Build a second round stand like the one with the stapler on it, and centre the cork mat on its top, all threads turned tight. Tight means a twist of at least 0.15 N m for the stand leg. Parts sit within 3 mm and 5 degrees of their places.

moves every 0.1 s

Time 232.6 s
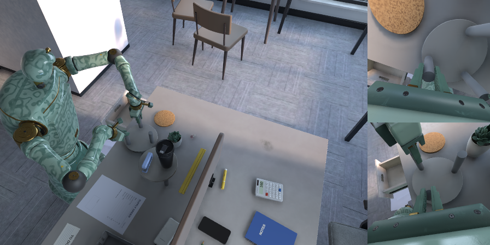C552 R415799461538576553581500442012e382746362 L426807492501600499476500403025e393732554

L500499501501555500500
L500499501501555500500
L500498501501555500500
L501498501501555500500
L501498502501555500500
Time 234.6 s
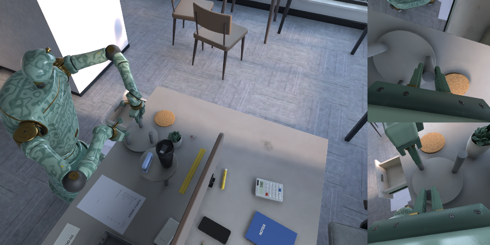C552 R415799461539575553581500441012e382747362 L426807492500600500538500593037e393723551

L501498500
hold
L500500500500496500500
L500500500500477500500
L500500500500457500500
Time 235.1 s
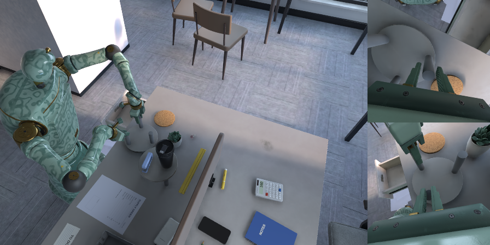C552 R415799461539575553581499441012e382747362 L426806492500600500515500599037e393723551

L500501500500449500500
L500501500500446500500
L500500500499446500500
L500499500499446500500
L500500500500446500500
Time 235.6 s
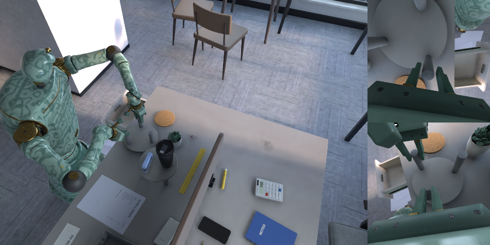C552 R415799461539575553581499441012e382747362 L426806492500600500423500564037e393726552

L500500499500446500500e500501500
L500500500500446500500
L500500500500447500500
L500501500500446500500
L500500500500446500500
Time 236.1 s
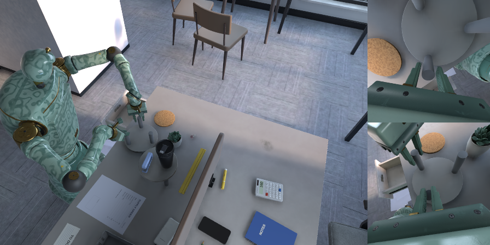C552 R415799461539575553581499442012e382746362 L426806492500600500405500469037e393728553

L500500500500446500500
L500500500500445499500
L501500500500446499500
L500500500500450500500
L500500500500469500500
